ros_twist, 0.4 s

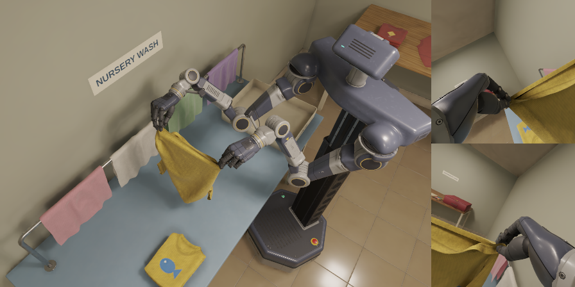R 694 -255 1302, 49 40 -78, 75 26 60, 0, tips 15 37 125, 23 48 125, 6 48 126, -10 43 56, -22 42 51. L 555 2 1303, 63 -2 -78, -76 -25 -60, 0, tips 15 -41 125, 24 -48 125, 8 -51 126, -10 -43 56, -22 -42 51. Base. Camera 869 534 2218, -29 -54 -79, -90 44 3

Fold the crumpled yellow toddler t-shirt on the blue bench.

right_twist: {linear: {x: 0.019, y: 0.012, z: -0.059}, angular: {x: 0.00, y: 0.00, z: 0.00}}
right_gripper: {position: 0.000}
right_thumb: {thumb_x: 0.000, thumb_y: 0.000, thumb_z: 0.000}
right_index: {index_x: 0.000, index_y: 0.000, index_z: 0.000}
right_middle: {middle_x: 0.000, middle_y: 0.000, middle_z: 0.000}
right_ring: {ring_x: 0.000, ring_y: 0.000, ring_z: 0.000}
right_little: {little_x: 0.000, little_y: 0.000, little_z: 0.000}
left_twist: {linear: {x: 0.019, y: 0.012, z: -0.057}, angular: {x: 0.00, y: 0.00, z: 0.00}}
left_gripper: {position: 0.000}
left_thumb: {thumb_x: 0.000, thumb_y: 0.000, thumb_z: 0.000}
left_index: {index_x: 0.000, index_y: 0.000, index_z: 0.000}
left_middle: {middle_x: 0.000, middle_y: 0.000, middle_z: 0.000}
left_ring: {ring_x: 0.000, ring_y: 0.000, ring_z: 0.000}
left_little: {little_x: 0.000, little_y: 0.000, little_z: 0.000}
cmd_vel: {linear: {x: 0.000, y: 0.000}, angular: {z: 0.000}}
